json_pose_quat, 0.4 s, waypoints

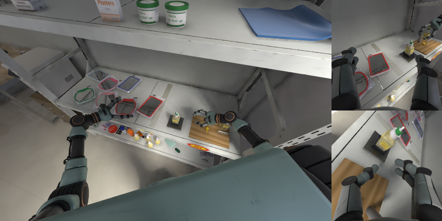R 483 -338 151, 57 52 -63, 77 -8 63, 36, tips 0 -27 145, 12 26 147, -12 25 147. L 599 121 282, 42 -87 -25, -91 -40 -14, 126, tips 0 75 145, 12 -74 147, -12 -74 147. Base. Camera 124 -20 833, 57 -15 -81, -25 -97 0
{"right": {"position": [0.483, -0.338, 0.151], "rotation": [0.043, 0.598, 0.678, 0.425], "gripper": 0.036, "thumb": [0.000, -0.027, 0.145], "index": [0.012, 0.026, 0.147], "middle": [-0.012, 0.025, 0.147]}, "left": {"position": [0.599, 0.121, 0.282], "rotation": [0.289, 0.637, -0.468, 0.540], "gripper": 0.126, "thumb": [0.000, 0.075, 0.145], "index": [0.012, -0.074, 0.147], "middle": [-0.012, -0.074, 0.147]}, "base": [0.000, 0.000, 0.000]}

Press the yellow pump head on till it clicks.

{"right": {"position": [0.462, -0.385, 0.133], "rotation": [0.061, 0.524, 0.813, 0.246], "gripper": 0.037, "index": [0.012, 0.027, 0.147]}}
